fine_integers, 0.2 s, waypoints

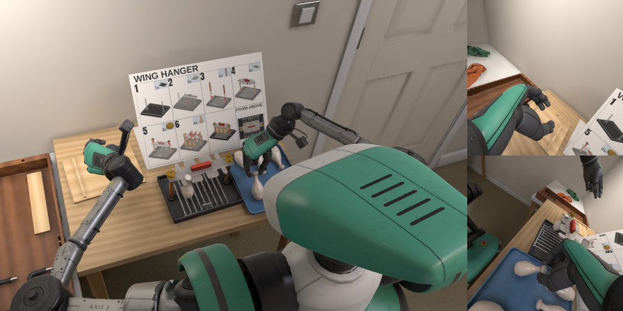R 496 -111 80, -11 0 -99, 2 100 0, 6, tips 15 32 124, 15 62 126, 7 44 67, -10 41 59, -21 41 54. L 597 282 215, 66 -38 -64, -50 -87 1, 29, tips 15 -24 124, 24 -69 125, 6 -69 125, -10 -40 66, -22 -40 60. Base. Camera -262 342 1166, 59 -29 -76, -36 -93 8
49590,-11138,7994,-229,-30281,-53,619,1527,3182,12445,1550,6230,12552,673,4372,6672,-976,4112,5921,-2149,4091,5374,59665,28158,21501,25728,-6780,11999,2915,1493,-2442,12387,2387,-6858,12505,647,-6856,12487,-962,-3999,6566,-2158,-3951,5959,0,0,0

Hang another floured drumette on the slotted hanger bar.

48411,-7382,12349,-94,-31156,-114,0,1605,3750,12313,1634,5676,12408,666,4370,6658,-990,4114,5909,-2110,4091,5364,59651,28180,21491,25726,-6778,12000,2934,1475,-2424,12387,2437,-6849,12502,650,-6850,12490,-967,-4020,6505,-2144,-3952,5967,2,7,1
